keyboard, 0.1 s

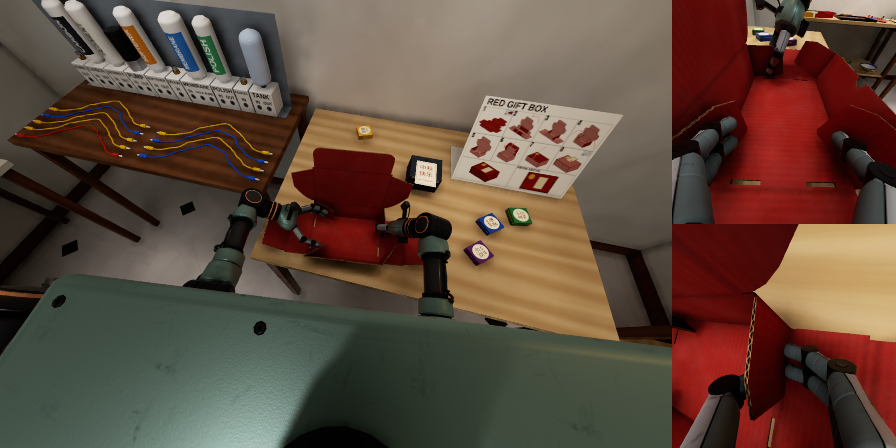R 166 716 357, -35 84 42, 93 34 9, 0, tips 0 -8 145, 12 8 146, -12 7 143. L -56 690 346, 87 47 -12, -14 0 -99, 104, tips 0 61 145, 12 -59 147, -12 -60 147. Base. Camera 738, 0 89 46, 100 0 0

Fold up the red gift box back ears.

L> a15 r1 w2 z2
